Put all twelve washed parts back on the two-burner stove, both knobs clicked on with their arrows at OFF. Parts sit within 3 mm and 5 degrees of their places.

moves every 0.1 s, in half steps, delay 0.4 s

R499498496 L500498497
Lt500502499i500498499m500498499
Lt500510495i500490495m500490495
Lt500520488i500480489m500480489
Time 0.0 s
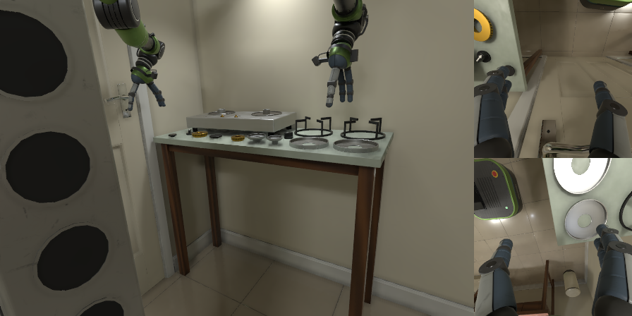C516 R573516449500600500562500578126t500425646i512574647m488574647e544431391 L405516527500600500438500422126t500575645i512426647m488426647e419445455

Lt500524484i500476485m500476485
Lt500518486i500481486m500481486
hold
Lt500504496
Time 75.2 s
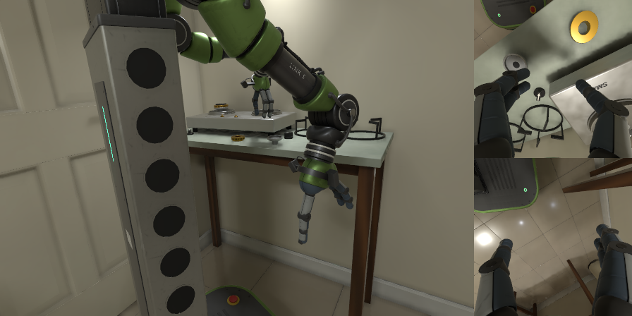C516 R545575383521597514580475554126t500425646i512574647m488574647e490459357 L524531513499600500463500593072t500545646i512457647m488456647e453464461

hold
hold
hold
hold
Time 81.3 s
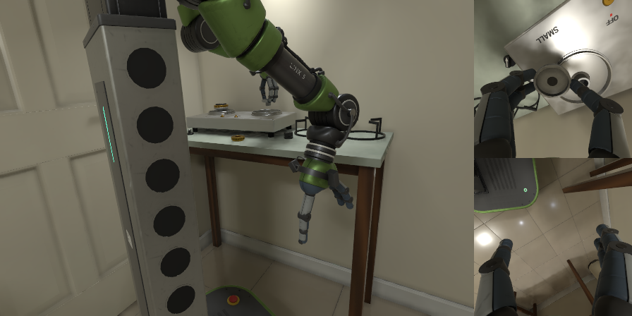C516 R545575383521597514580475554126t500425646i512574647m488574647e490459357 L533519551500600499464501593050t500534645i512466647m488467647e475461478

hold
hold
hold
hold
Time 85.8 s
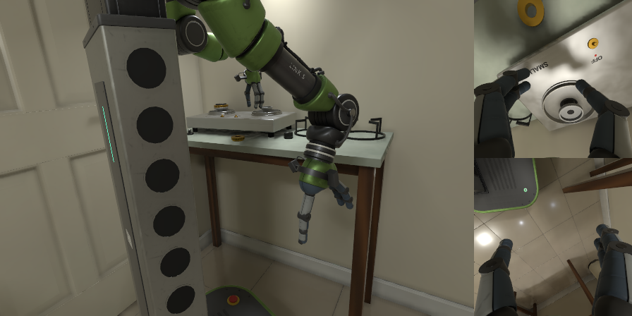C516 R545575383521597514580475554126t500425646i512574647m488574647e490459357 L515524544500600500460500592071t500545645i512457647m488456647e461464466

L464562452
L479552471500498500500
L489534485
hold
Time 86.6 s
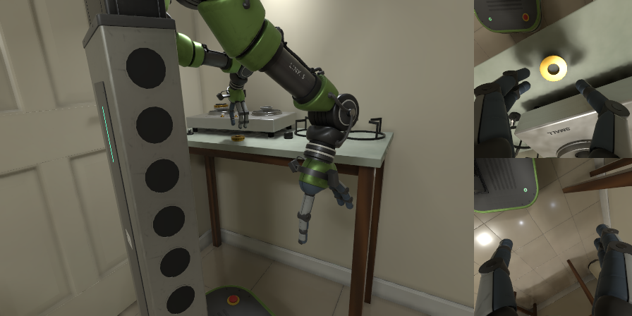C516 R544575383521597514580475554126t500425646i512574647m488574647e490459357 L498541522500600501456500590071t500545645i512457647m488456647e444462450

hold
L499500501
L500500503
hold
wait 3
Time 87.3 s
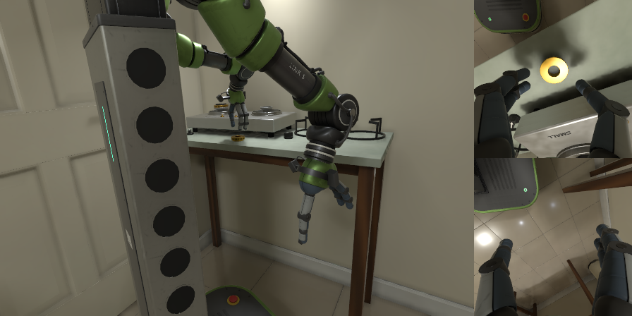C516 R545575383521597514580475554126t500425646i512574647m488574647e490459357 L498542521500600501456500590071t500545645i512457647m488456647e443462450

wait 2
L499516499
L497532500499500501500
L496550498
L497558500
L499552499
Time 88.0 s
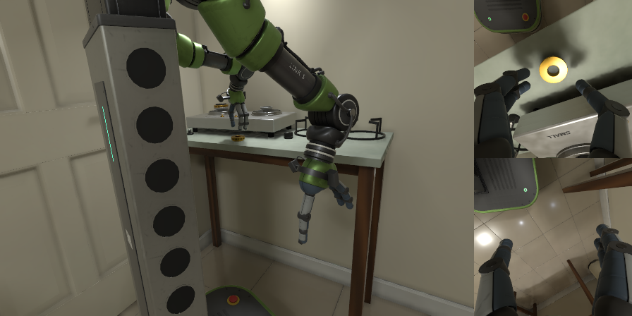C516 R545575383521597514580475554126t500425646i512574647m488574647e490459357 L498542522500600501456500590071t500545645i512457647m488456647e444462450

L500540500
hold
L499512499
hold
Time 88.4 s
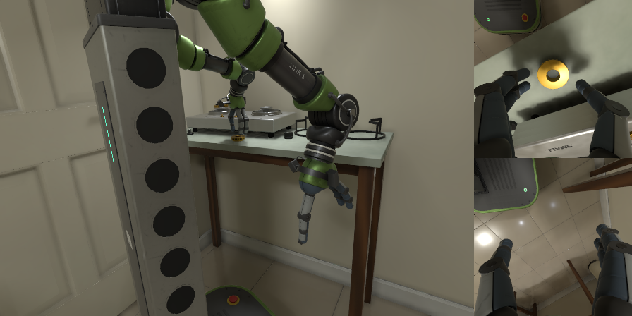C516 R545575383521597514580475554126t500425646i512574647m488574647e490459357 L497548522500600500455500590071t500545645i512457647m488456647e445463452

hold
hold
Lt500496500i500504500m500504500
Lt500495500i500505500
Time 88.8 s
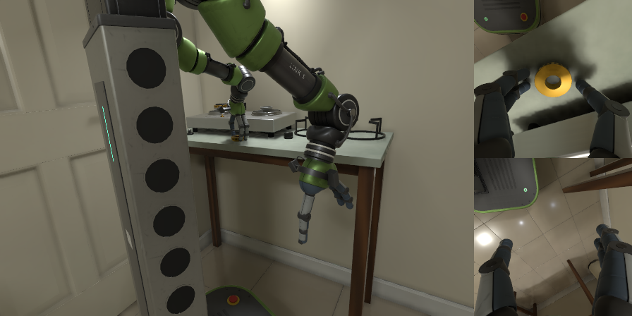C516 R545575383521597514580475554126t500425646i512574647m488574647e490459357 L498553522500600500456500590071t500545645i512457647m488456647e447463453

Lt500495500m500505500
Lt500495500i500505500m500505500
Lt500495500i500505500m500505500
Lt500495500i500505500m500505500
Lt500495500i500505500m500505500
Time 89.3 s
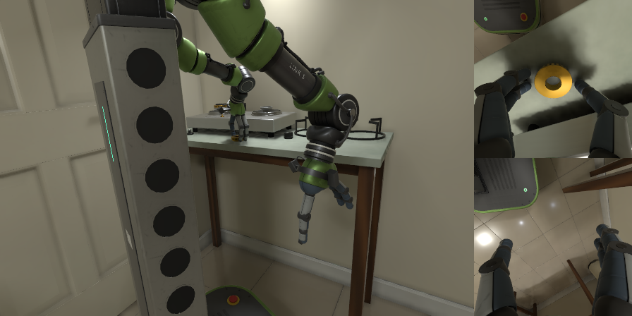C516 R545575383521597514580475554126t500425646i512574647m488574647e490459357 L497553522500600500456500590066t500542645i512459647m488459647e447463453

Lt500495500i500505500m500505500
Lt500501500i500501500m500506500
Lt500494499i500505499m500505499
Lt500487497i500509498m500509498
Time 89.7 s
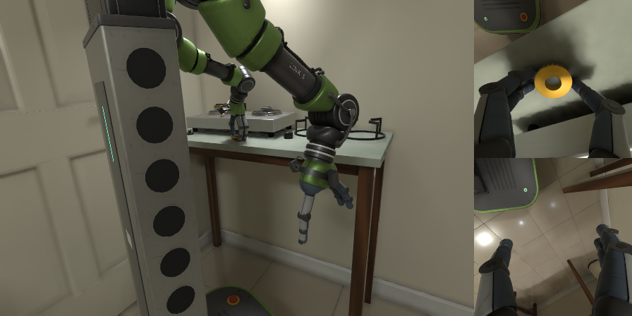C516 R545575383521597514580475554126t500425646i512574647m488574647e490459357 L497553522500600500456500590055t500537645i512465647m488464647e447463453

Lt500481496i500513497m500512497
L500496500
L500488500i500514497m500513497
L500476500m500514497
L500452500
L503428503501500499500
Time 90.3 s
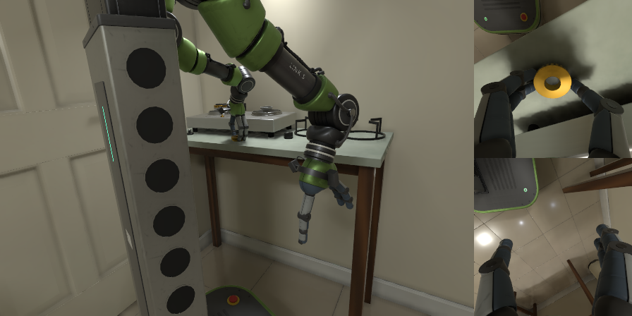C516 R545575383521597514580475554126t500425646i512574647m488574647e490459357 L497553522500600500456500590050t500534645i512467647m488467647e447463453

L509400513502498496500
L520384525
L533380543502496496500
L548388562503496494500
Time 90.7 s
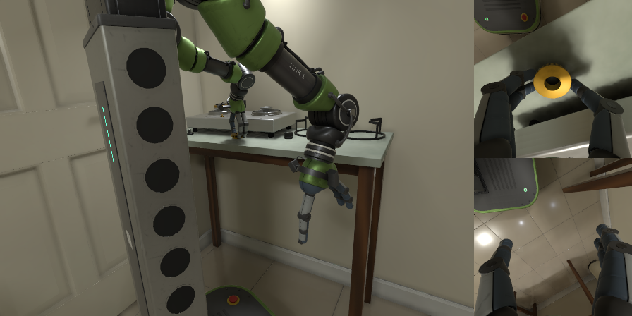C516 R545575383521597514580475554126t500425646i512574647m488574647e490459357 L498549522500600500456500590049t500534645i512467647m488467647e446463452

L563408581503494494500
L575428597503494494500
L583450606503494494500
L587468610503494494500
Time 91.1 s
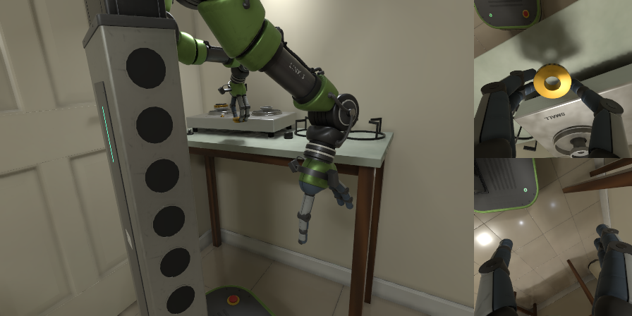C516 R544575383521597514580475554126t500425646i512574647m488574647e490459357 L501532526502600501454500589049t500534645i512467647m488467647e445463451

L588480612503496494500
L588488612503496494500
L582488604503496494500
L572488594503496494500
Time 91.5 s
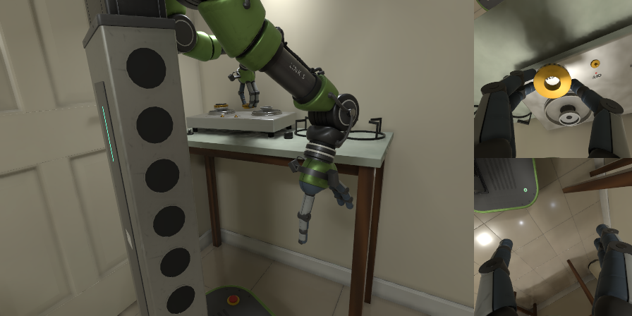C516 R545575383521597514580475554126t500425646i512574647m488574647e490459357 L512522541505600503451500587049t500534645i512467647m488467647e456464461

L555488572
L539488551
L523490528
hold
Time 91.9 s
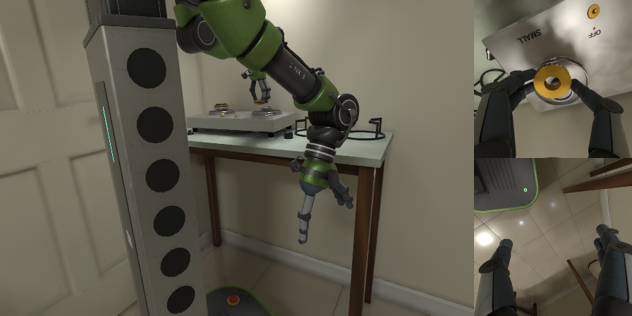C516 R545575383521597514580475554126t500425646i512574647m488574647e490459357 L526520558507600504450500586049t500534645i512467647m488467647e470462476

L503496503
L500496500501500499500
hold
hold
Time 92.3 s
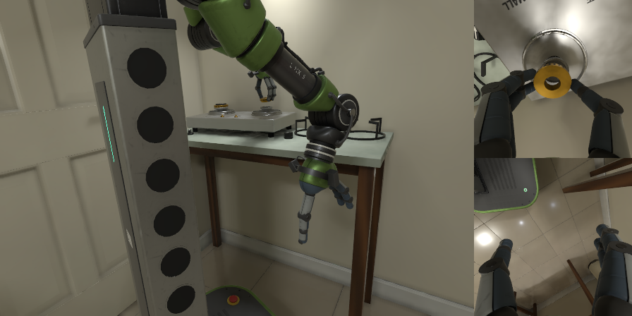C516 R545575383521597514580475554126t500425646i512574647m488574647e490459357 L533519566508600504449501586049t500534645i512467647m488467647e478459485

hold
hold
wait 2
L499498496
hold
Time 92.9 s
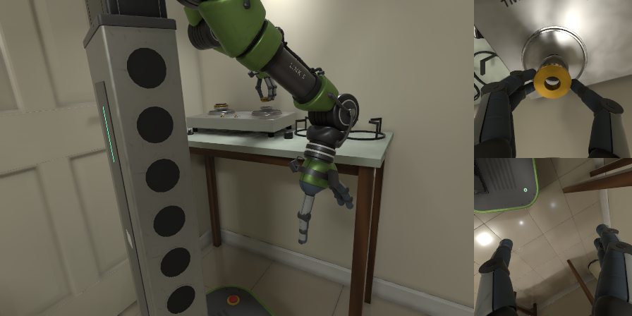C516 R545575383521597514580475554126t500425646i512574647m488574647e490459357 L533518567509599505449500586049t500534645i512467647m488467647e478459485

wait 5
L499506501
L497514503
L497526506501498501500
L498530504
L499528501
L499522499500500500500
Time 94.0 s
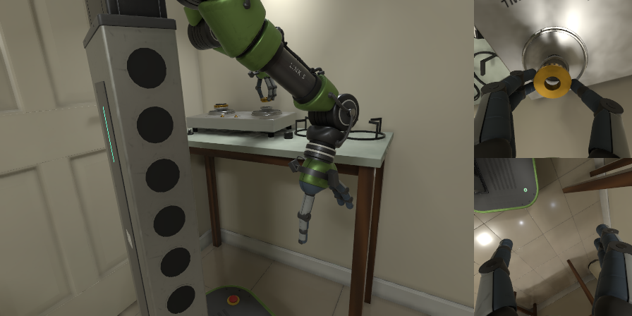C516 R545575383521597514580475554126t500425646i512574647m488574647e490459357 L533519566509599505449500586049t500534645i512467647m488467647e478459485

L494514497
L493508495
L493506495497500506500
L497504497494500511500
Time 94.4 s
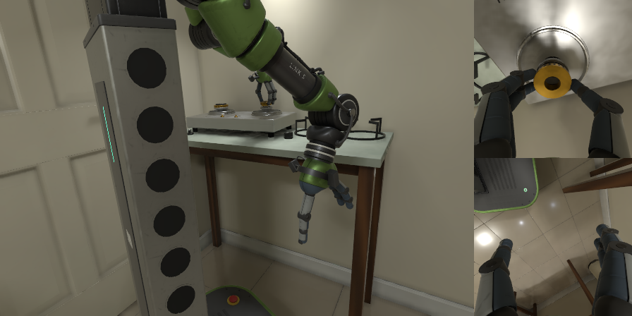C516 R545575383521597514580475554126t500425646i512574647m488574647e490459357 L533524567508600505448500585049t500534645i512467647m488467647e479458486

L503504500491500514500
L506506503489500515500
L506504503494500511500
hold
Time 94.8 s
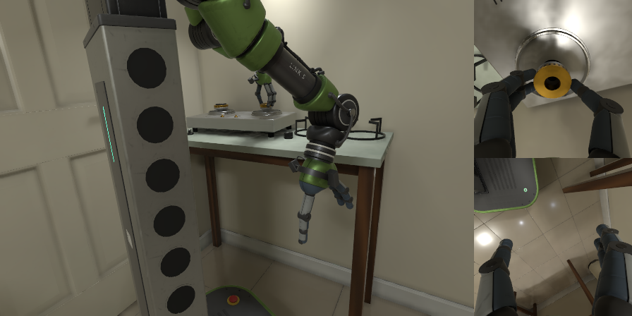C516 R545575383521597514580475554126t500425646i512574647m488574647e490459357 L532525567507600505448500586049t500534645i512467647m488467647e479458486

hold
hold
hold
hold
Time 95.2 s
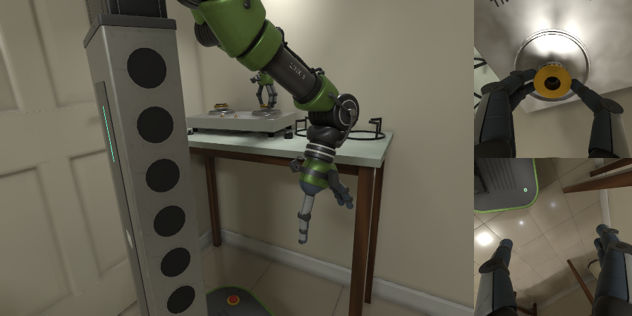C516 R545575383521597514580475554126t500425646i512574647m488574647e490459357 L533526567500600500448500586049t500534645i512467647m488467647e483456490

L499498499t500487497i500510498m500510498
L499494499t500496499i500504499m500504499
L497478497t500501500i500499500m500499500
L490460498t500502500i500498500m500498500
L459450497t500503500i500497500m500497500
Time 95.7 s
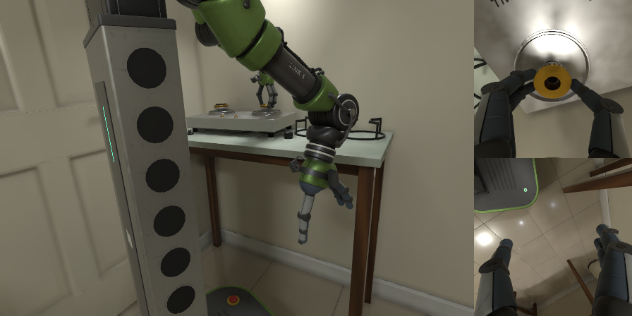C516 R545575383521597514580475554126t500425646i512574647m488574647e490459357 L533526567499600500448500586049t500534645i512467647m488467647e484456490

L421450496t500504500i500496500m500496500
L384466495500498500500t500507500i500493500m500492500
L360484495
L350500496497496500500m500496500
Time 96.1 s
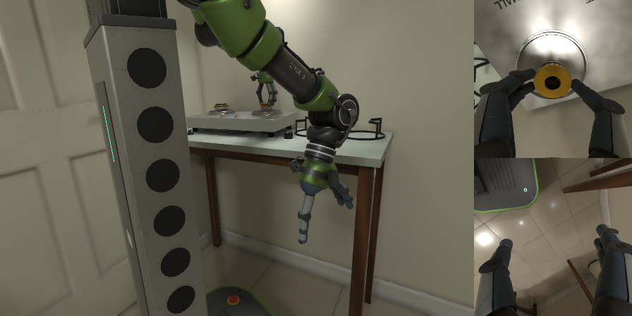C516 R545575383521597514580475554126t500425646i512574647m488574647e490459357 L532523567499600500448500586054t500536645i512465647m488465647e483456490

L347510496i500498500
L347516496499496499500
L347520493500496500500
L347524493
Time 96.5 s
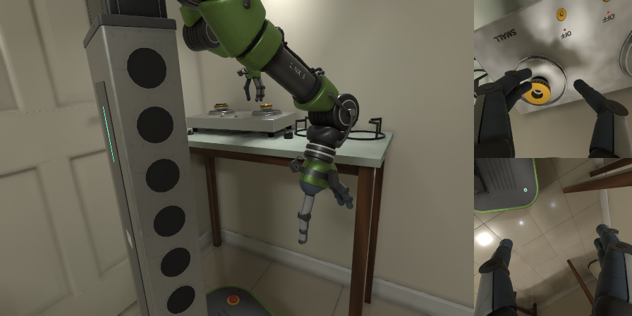C516 R545575383521597514580475554126t500425646i512574647m488574647e490459357 L515518567500600500448500585067t500542645i512459647m488458647e474460484

L347526493500496500500
L349528495500496500500
L349530495500496500500
L349532495500496500500
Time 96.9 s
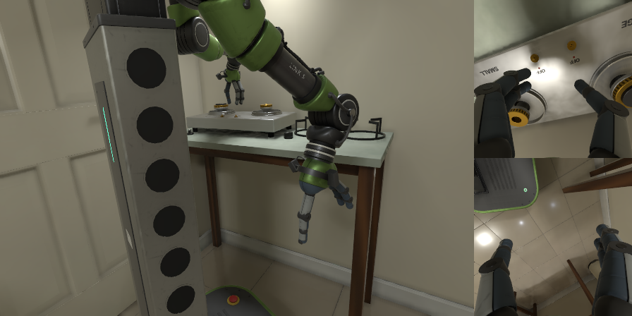C516 R545575383521597514580475554126t500425646i512574647m488574647e490459357 L492521567501600499446501584068t500543645i512458647m488458647e464463476

L350534493500496500500
L350538493
L352540495501496501500
L352542495501496501500
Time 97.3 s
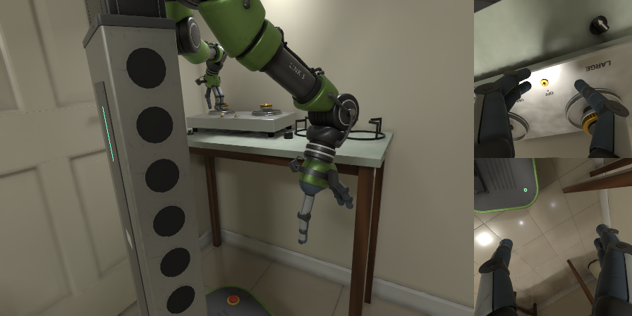C516 R545575383521597514580475554126t500425646i512574647m488574647e490459357 L468526566501600498444502583068t500543645i512458647m488458647e459464469

L354544495
L364544494500496500500
L380544496
L407538496
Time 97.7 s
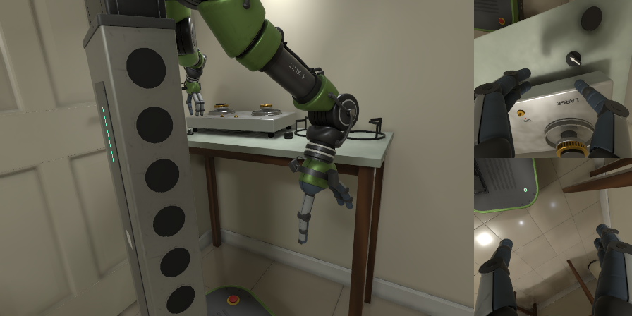C516 R544575383521597514580475554126t500425646i512574647m488574647e490459357 L445532566502600498443503582068t500543645i512458647m488458647e457464467

L432530497
L460518498
hold
L493502498
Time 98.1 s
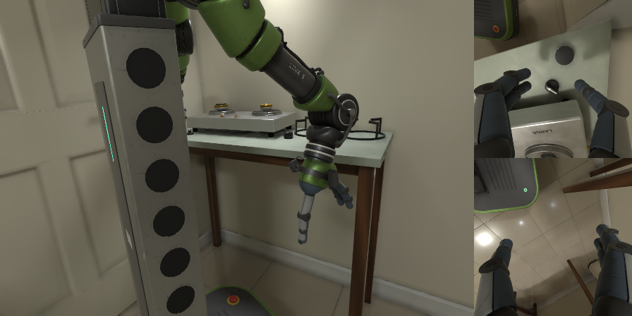C516 R544575383521597514580475554126t500425646i512574647m488574647e490459357 L425539565502600498441503581068t500543645i512458647m488458647e455464470

hold
hold
hold
hold
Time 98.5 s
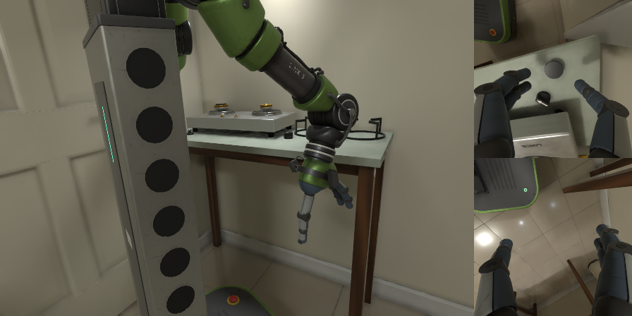C516 R544575383521597514580475554126t500425646i512574647m488574647e490459357 L418542565502600498441503581068t500543645i512458647m488458647e454463473

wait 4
L501500499
hold
hold
L501498499
hold
hold
L500514497t500495501i500505500m500505500
L500532497
L499550499t500495500i500505500m500505500
L499558499t500499500i500501500m500501500
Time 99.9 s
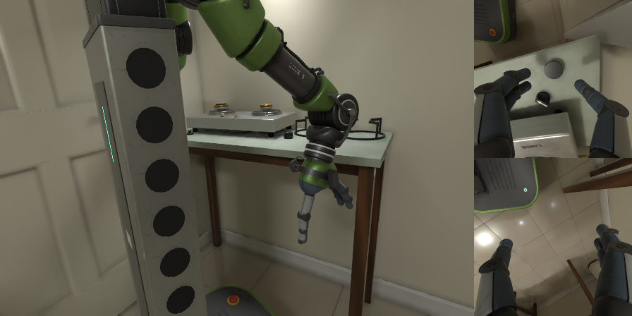C516 R544575383521597514580475554126t500425646i512574647m488574647e490459357 L418542565502600498441503581068t500543645i512458647m488458647e454463473

L499554499t500495499i500504499m500504499
L500542497t500498500i500503500m500503500
Lt500494499i500504499m500505499
L501510499t500499500i500500501m500501500
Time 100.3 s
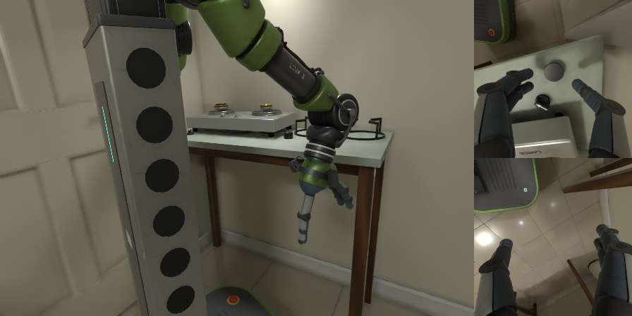C516 R544575383521597514580475554126t500425646i512574647m488574647e490459357 L418546565502600498441503581059t500539646i512462647m488462647e453463474

Lt500501500i500500501
hold
L500500497499500501500
hold
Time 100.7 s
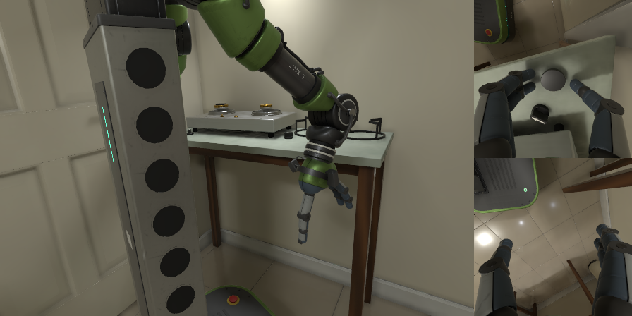C516 R544575383521597514580475554126t500425646i512574647m488574647e490459357 L418553565502600498441503581052t500535645i512465646m488466646e452463477

hold
hold
Lt500496500i500505499m500504500
Lt500495500m500505500
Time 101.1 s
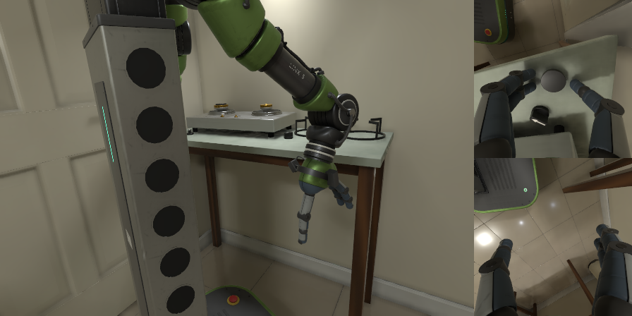C516 R544575383521597514580475554126t500425646i512574647m488574647e490459357 L418554565501600498441503581053t500536645i512465647m488466646e452463477

Li500506499
Lt500495500i500505500m500505500
Lt500496500i500504500m500505500
Lt500495500i500504500m500505500
Lt500496500i500504500m500505500
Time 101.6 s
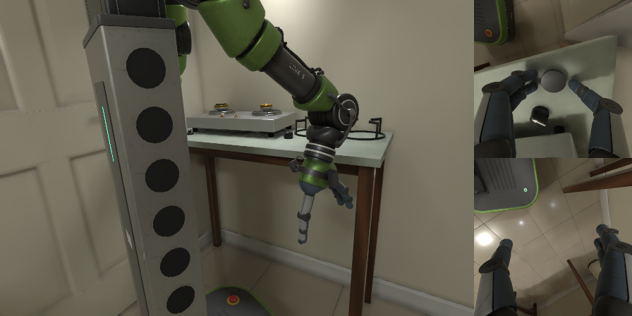C516 R544575383521597514580475554126t500425646i512574647m488574647e490459357 L418554565501600497441503581046t500532645i512469646m488469646e452463477

Lt500496500i500504500m500505500
Lt500501500i500504500m500501500
Lt500498500i500501500m500501500
Lt500494498i500502499m500503499
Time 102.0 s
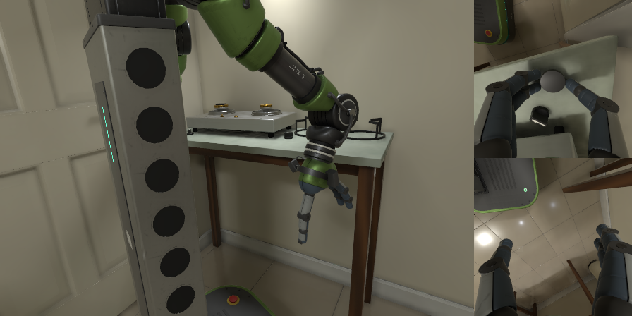C516 R544575383521597514580475554126t500425646i512574647m488574647e490459357 L418554565501600497441503581036t500528645i512474646m488475646e452463477

L500498500t500490497i500505498m500506498
Lm500507498
L500488500i500507498
L504476499m500507498
L520456498
L540440499500504500500
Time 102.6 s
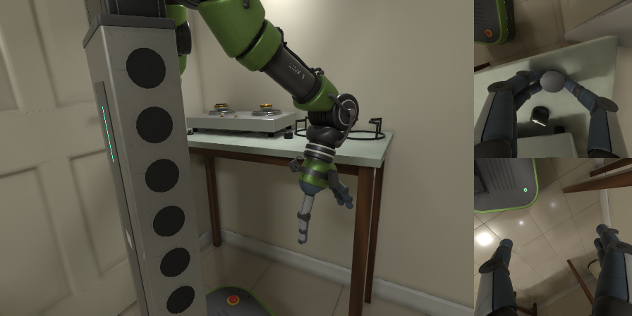C516 R544575383521597514580475554126t500425646i512574647m488574647e490459357 L418554565501600497441503581033t500526645i512476646m488476647e452463477

L569428499500506500500
L595424500500510500500
L617426501500512500500
L629430502501514499500
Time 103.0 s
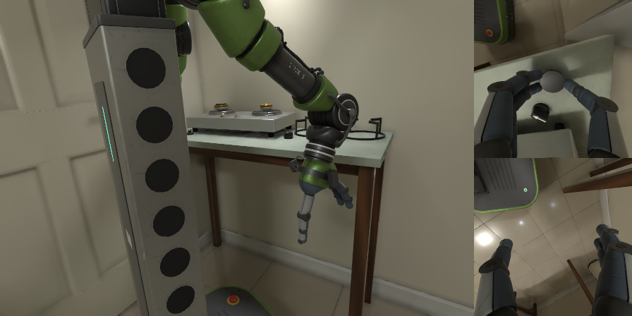C516 R544575383521597514580475554126t500425646i512574647m488574647e490459357 L419551565501600497441503581032t500525645i512476646m488476646e453463476

L634436502501514499500
L636442500500516500500
L639444501499516499500
L640448499499518499500
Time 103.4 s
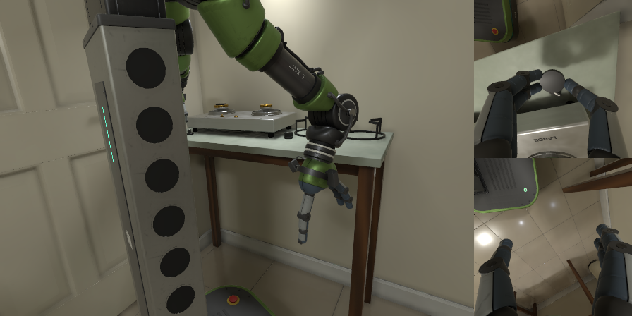C516 R544575383521597514580475554126t500425646i512574647m488574647e490459357 L431540565501600497445503583032t500525645i512476646m488476646e456464470

L642452501500518497500
L642454501500518497500
L642456501499520499500
L644458501499520499500
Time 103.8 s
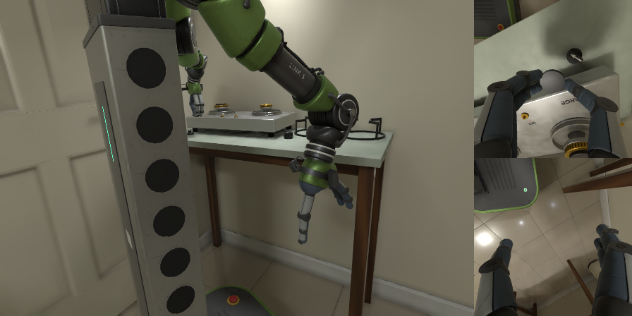C516 R544575383521597514580475554126t500425646i512574647m488574647e490459357 L452531566500600498452502588032t500525645i512476646m488476646e457464466

L644462501500518500500
L644466501500518500500
L646468502501516499500
L647472501500516497500
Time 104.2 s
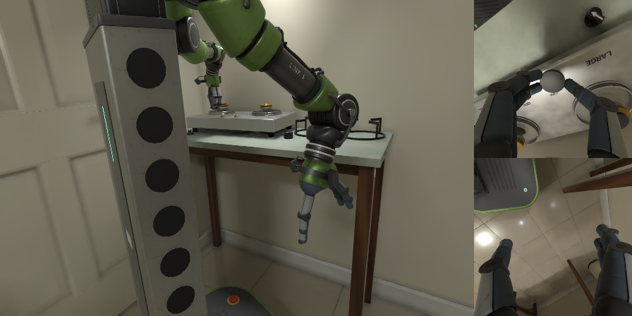C516 R545575383521597514580475554126t500425646i512574647m488574647e490459357 L474524566500600497460502592032t500525645i512476646m488476646e459464468

L647478501499516499500
L646482499499514499500
L636488500499512499500
L622494500501510499500
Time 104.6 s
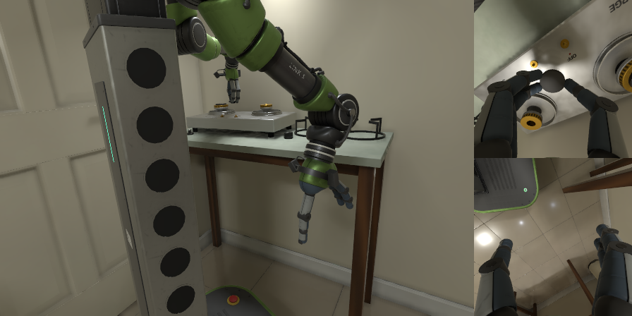C516 R545575383521597514580475554126t500425646i512574647m488574647e490459357 L497518567499600498470502595032t500525645i512476646m488476646e463463474

L596500499
L568502497501504499500
L538502497
hold
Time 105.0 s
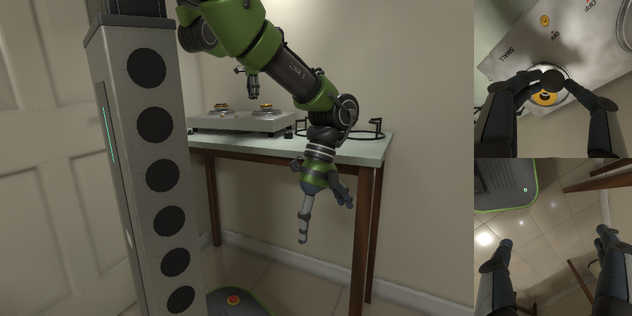C516 R545575383521597514580475554126t500425646i512574647m488574647e490459357 L519516567499600497477503597032t500525645i512476646m488476646e472461482

hold
L501498499
hold
hold
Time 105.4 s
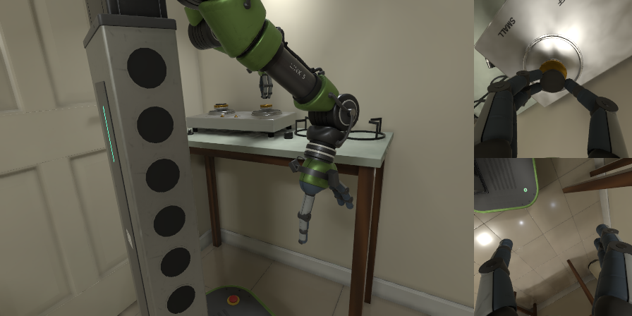C516 R545575383521597514580475554126t500425646i512574647m488574647e490459357 L532516567500600498480502598032t500525645i512476646m488476646e479458487

hold
hold
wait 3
L496498498
hold
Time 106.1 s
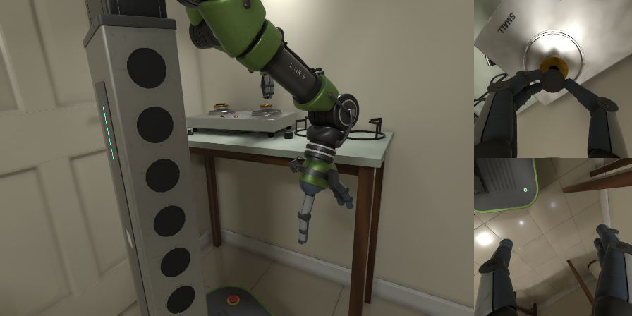C516 R545575383521597514580475554126t500425646i512574647m488574647e490459357 L533516567500600498480502598032t500525645i512476646m488476646e479458487

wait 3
L496506498
L494516497497502500500
L494526497
L496530498
L499528499
